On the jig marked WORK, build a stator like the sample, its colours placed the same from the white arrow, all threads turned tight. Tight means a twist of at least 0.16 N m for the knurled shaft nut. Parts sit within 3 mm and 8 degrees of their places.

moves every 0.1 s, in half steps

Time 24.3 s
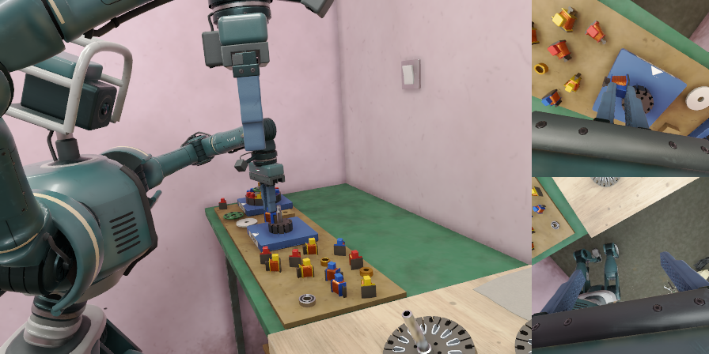C513 R495518366501600500503500400110e431493338 L493587512500600499450501587014e442549564

L487500606503474501500
L487506606500472500500
L488514596500474500500
L490522576502478499500
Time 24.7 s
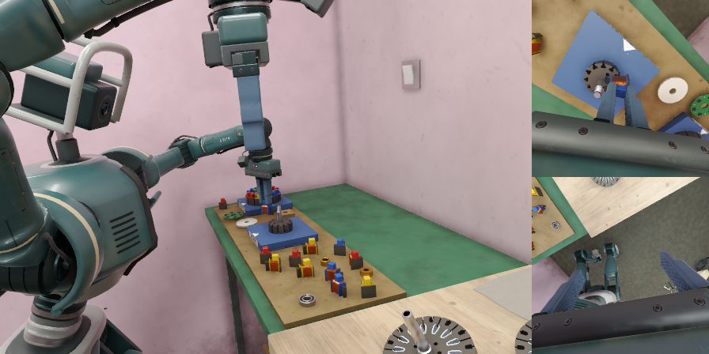C513 R495518366501600500503500400110e431493338 L490589536500600500433500574014e427551570

L494526548502486499500
L496526524500492500500
L499518510500496500500
hold
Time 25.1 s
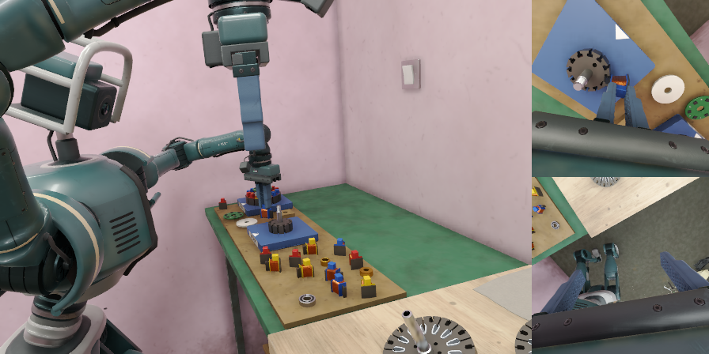C513 R495518366501600500503500400110e431493338 L490593541500600500429500570014e423552571

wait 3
L500500500
L502504499
L502506499
L502508499
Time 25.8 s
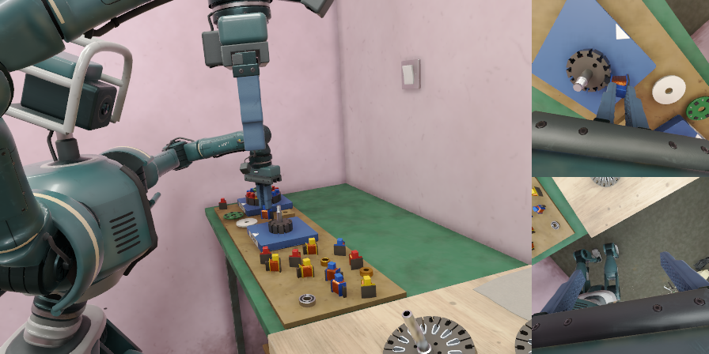C513 R495518366501600500503500400110e431493338 L490594540500600500429500570014e423552571

L500510500
L500510500
L498510501
L500512500
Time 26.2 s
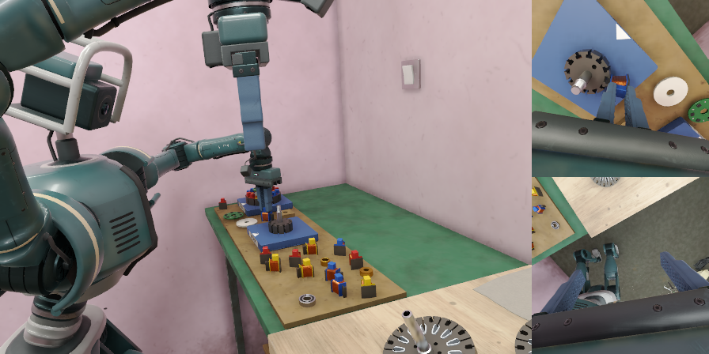C513 R495518366501600500503500400110e431493338 L490596540500600500429500570014e422553572

L500512500
L500510500
L500508500
L500510500
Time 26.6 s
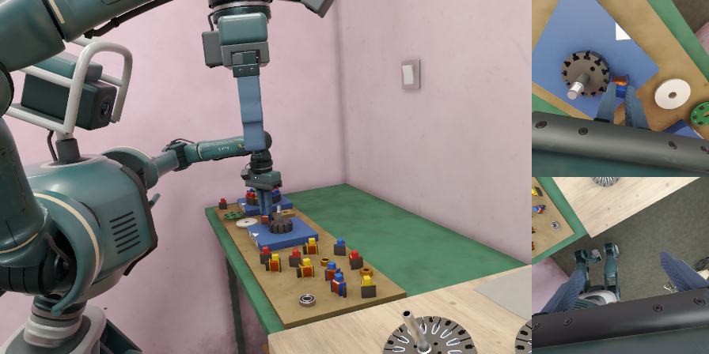C513 R495518366501600500503500400110e431493338 L490599540500600500429500570014e422553572

L500510500
L500510500
L500508500
L500506500
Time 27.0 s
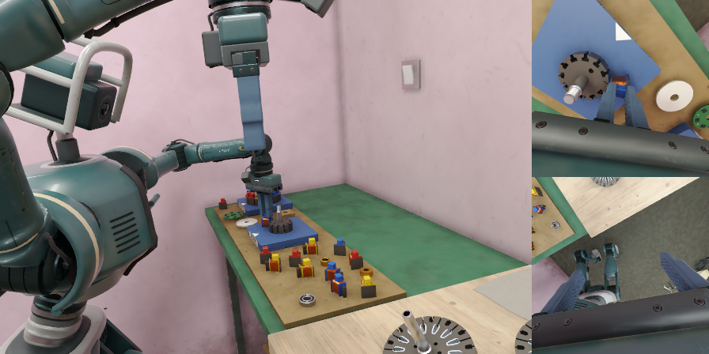C513 R495518366501600500503500400110e431493338 L490601540500600500429500570014e422554572

hold
hold
L500502500499500503513
hold
hold
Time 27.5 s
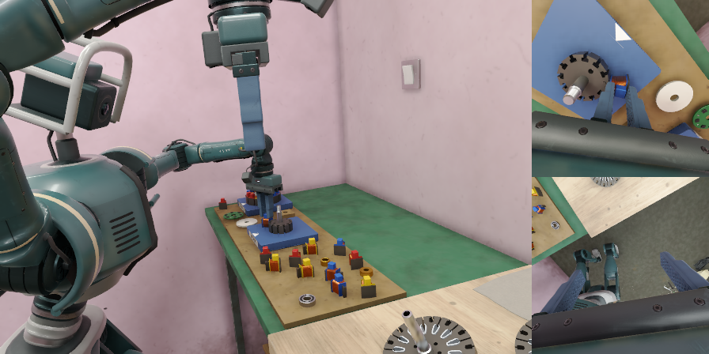C513 R495518366501600500503500400110e431493338 L490601540499600500429499570023e422554571

hold
hold
hold
L500496500
L500484500
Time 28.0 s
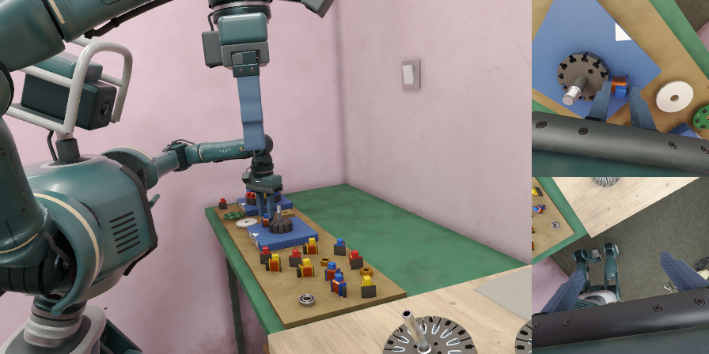C513 R495518366501600500503500400110e431493338 L490601540499600500429499570027e422554572

L500468500
L502446496
L506432487502498499500
L519432458e544480488
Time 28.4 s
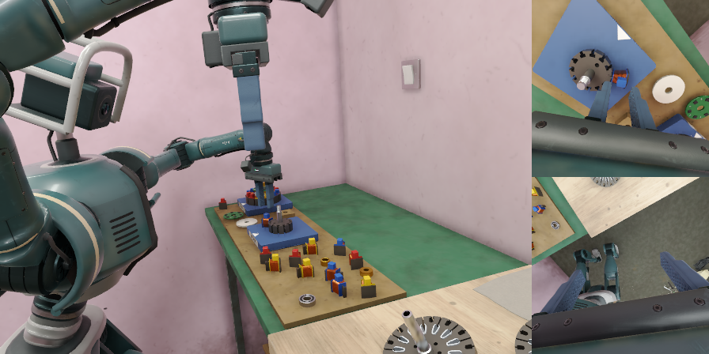C513 R495518366501600500503500400110e431493338 L491591539500600500428500570027e425552571

L532446429e565476480
L541466410500500500500e579478471
L546486405
L546500402
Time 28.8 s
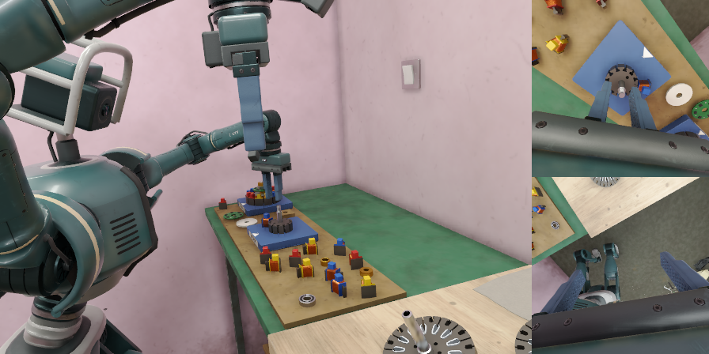C513 R495518366501600500503500400110e431493338 L498583523500600501428499569027e440548565

L545508401
L545514401499498498500
L545520401
L545524403
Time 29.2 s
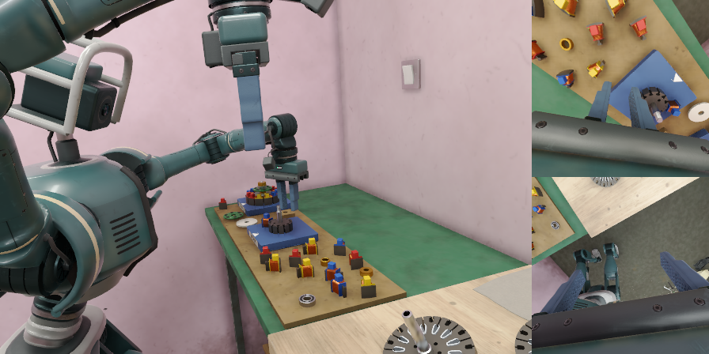C513 R495518366501600500503500400110e431493338 L508585502500600500427500569027e457547554

L546524405e566496435
L545526403
L543530404500498500500
L543534404
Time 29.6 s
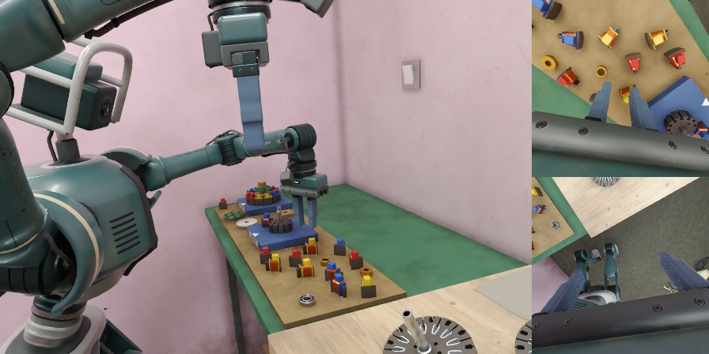C513 R495518366501600500503500400110e431493338 L517591481500600500427500568027e470547539

L541536410
L537534422
L531534435
L522530452
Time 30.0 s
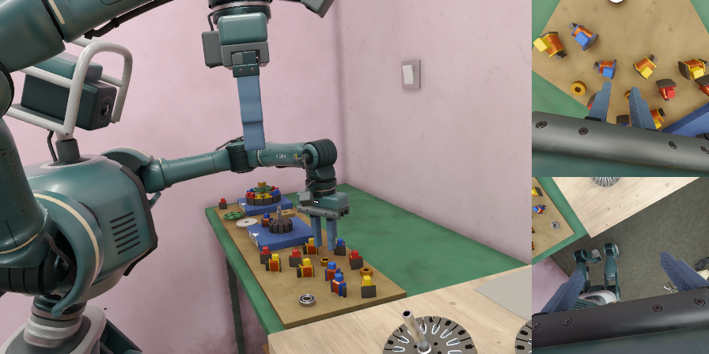C513 R495518366501600500503500400110e431493338 L524598464500600500427499568027e479550523

L515524470
L506514487
hold
hold
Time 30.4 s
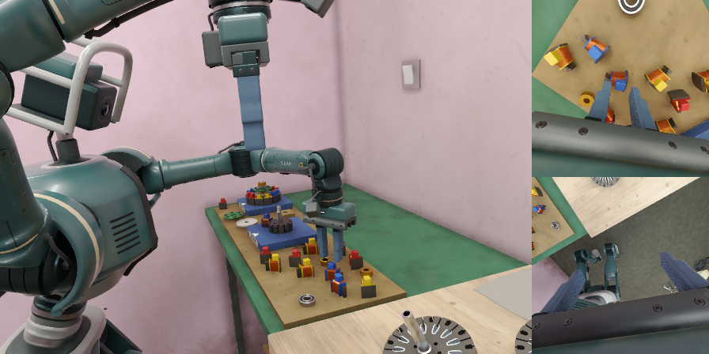C513 R495518366501600500503500400110e431493338 L526602460500600500427500568027e480552519

hold
L501512502
L503522501
L500526500
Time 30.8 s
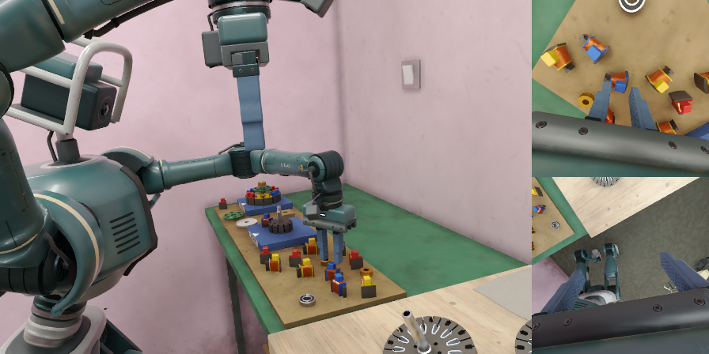C513 R495518366501600500503500400110e431493338 L526604460500600500427500568027e480553519

L500522500
L500514500499500498500
hold
hold
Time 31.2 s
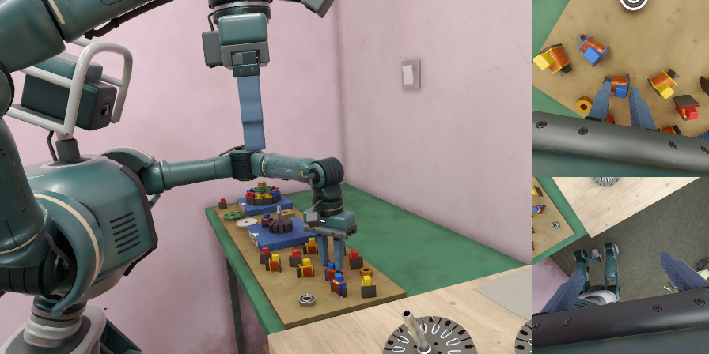C513 R495518366501600500503500400110e431493338 L526607460501600500427501568027e480554520

L500498500500500500473
hold
hold
L500500500
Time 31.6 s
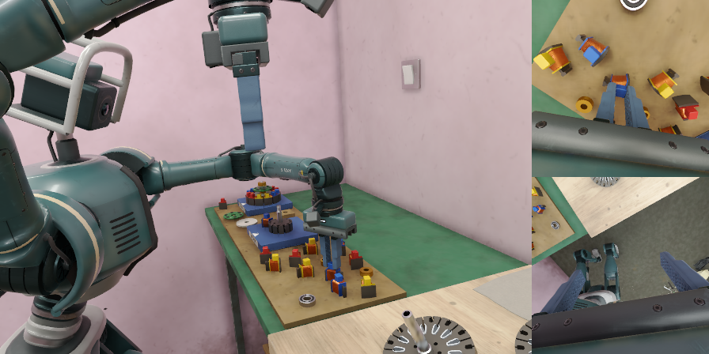C513 R495518366501600500503500400110e431493338 L526607460501600500427501568014e480554520

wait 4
L500498500
L500486500
L498472504
L489458521500494500500
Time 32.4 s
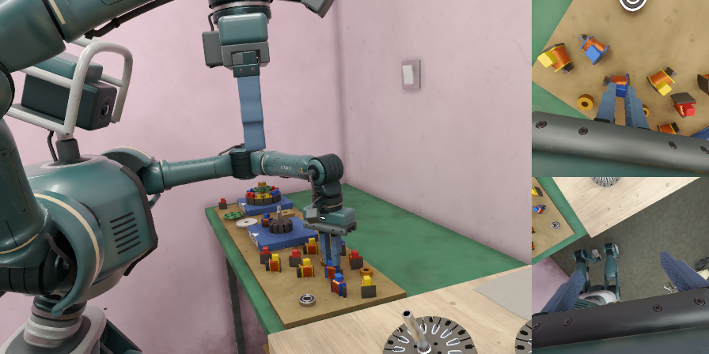C513 R495518366501600500503500400110e431493338 L526605460501600500427501568014e480553520

L476452542500488500500
L464454568500484500500
L454462586501484502500
L447472595499482503500
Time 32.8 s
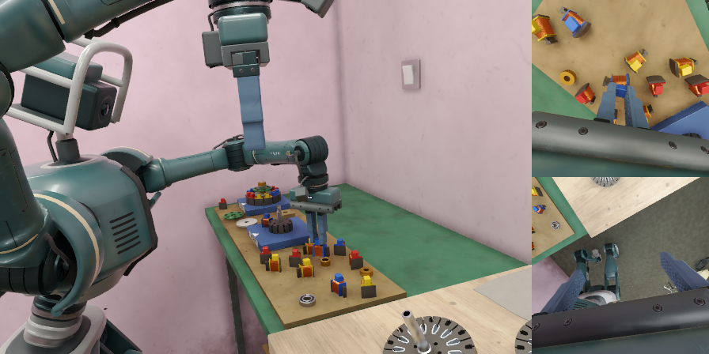C513 R495518366501600500503500400110e431493338 L519595473501600500420501560014e474549533

L447478595498482501500
L447482597501482502500
L447484597501482502500
L447488597501482502500
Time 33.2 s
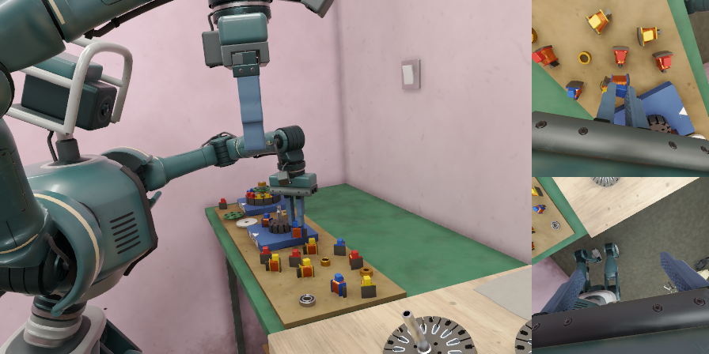C513 R495518366501600500503500400110e431493338 L508591494501600500413501549014e461549551

L448490596500482500500e420494565
L448492596500482500500
L447494597501482502500
L447498597501482502500
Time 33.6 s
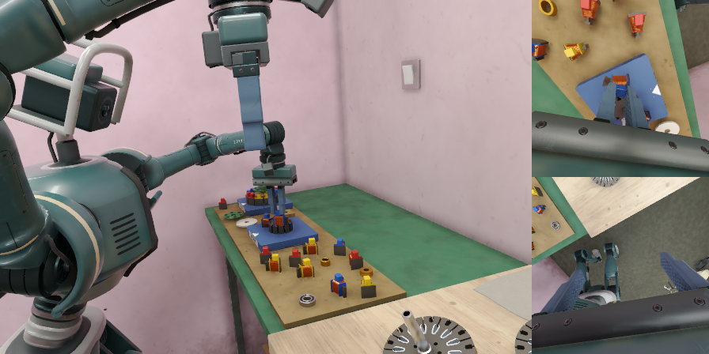C513 R495518366501600500503500400110e431493338 L498589514501600500407501537014e443549564

L447502595501482502500
L454504583500484500500
L465508566500488500500
L478514541501492502500
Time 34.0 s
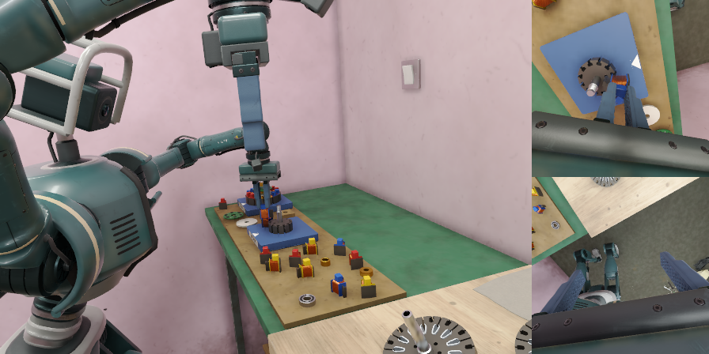C513 R495518366501600500503500400110e431493338 L488590532501600500404501527014e426551571

L487516522501494502500
L496512509
L499504503
hold
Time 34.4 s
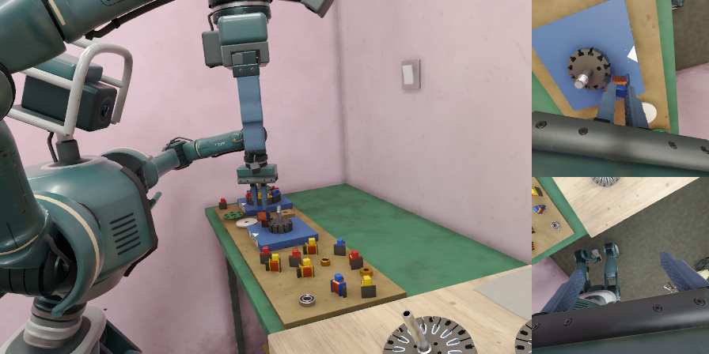C513 R495518366501600500503500400110e431493338 L487593535500600500403500524014e423552571

hold
L500502500
L502506499502500499500
L501508497
L499510498
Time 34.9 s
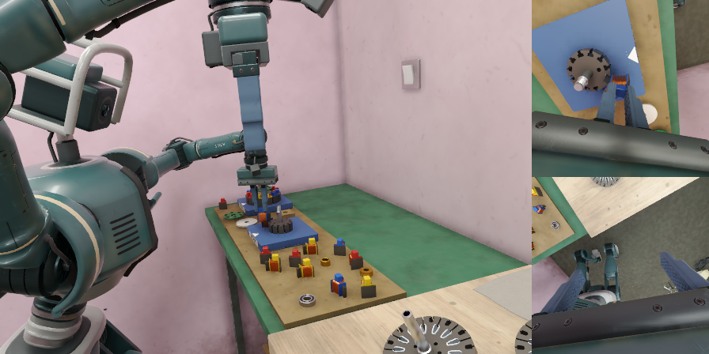C513 R495518366501600500503500400110e431493338 L487594534500600501403500524014e423552571

L500510500
L501510502
L500510500
L500510500
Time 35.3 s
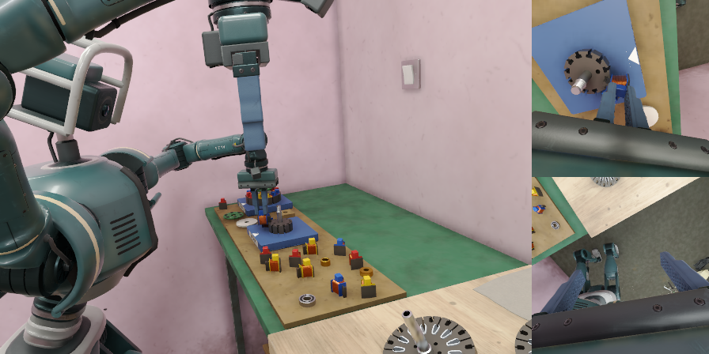C513 R495518366501600500503500400110e431493338 L487596534500600501403500524014e423553571

L500508500
L500508500
L500510500
L500510500
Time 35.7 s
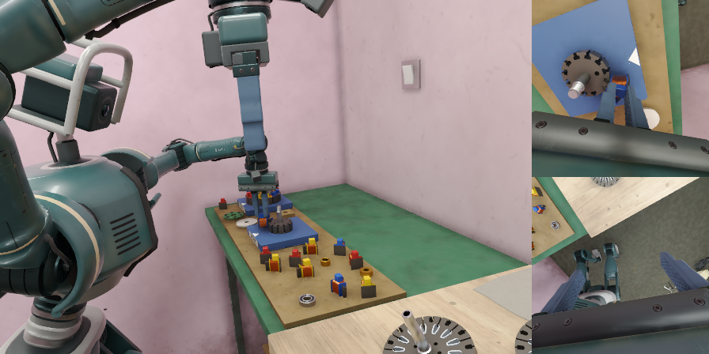C513 R495518366501600500503500400110e431493338 L487598534500600501403500524014e422553572

L500510500
L500508500
L500508500
L500510500
